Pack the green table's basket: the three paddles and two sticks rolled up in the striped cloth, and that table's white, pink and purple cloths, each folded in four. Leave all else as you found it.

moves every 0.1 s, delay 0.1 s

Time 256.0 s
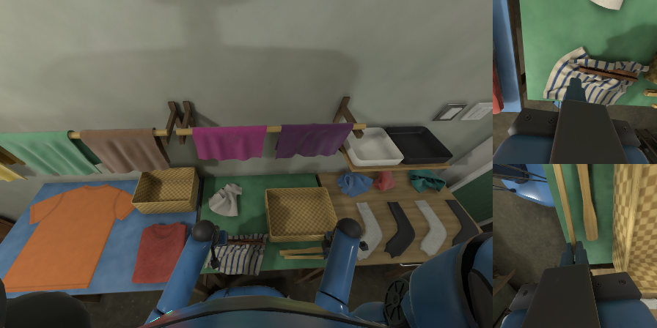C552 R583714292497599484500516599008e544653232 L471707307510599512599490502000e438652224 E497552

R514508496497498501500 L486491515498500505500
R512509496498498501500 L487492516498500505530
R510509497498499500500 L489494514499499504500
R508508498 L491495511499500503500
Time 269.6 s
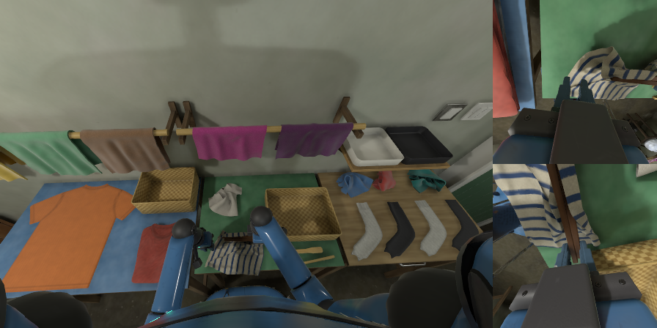C552 R511710311500600500502500600021e551654242 L460713303520598501598480503020e442652223 E497552

L507515502
L505512502500500500495
L504509502
L503505501500500500497
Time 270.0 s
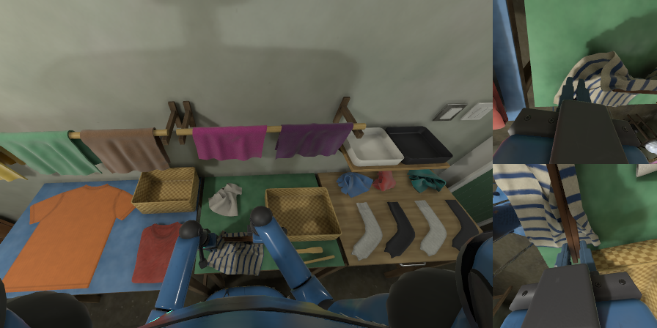C552 R511710311500600500502500600021e552654242 L463720304520598501598480503010e441653225 E497552

L501502500
L500500499500500500497
hold
hold
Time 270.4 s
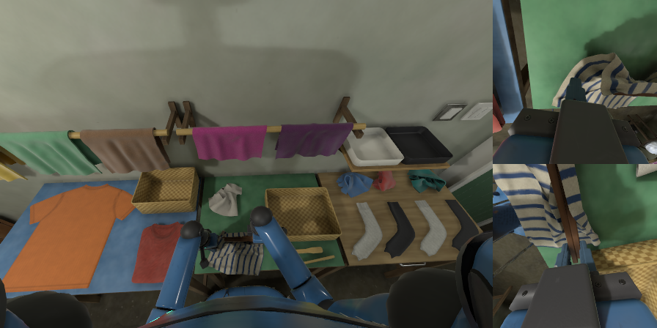C552 R511710311500600500502500600021e551654242 L464721304520598501598480503000e441653225 E497552

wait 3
L500502500
L500504500
L500505500
L499505500
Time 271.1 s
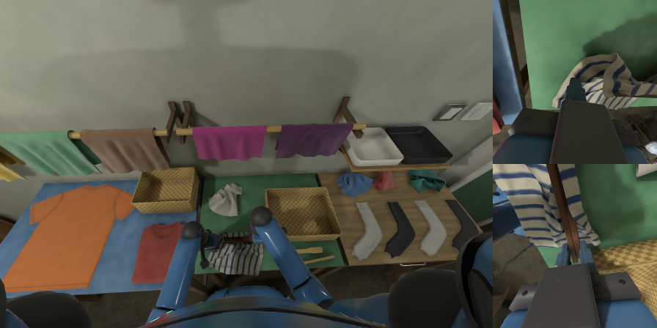C552 R511710311500600500502500600021e551654242 L464722304520598501598480503000e441653225 E497552

L499505500501500499500
L500505500
L500505500
L500503501
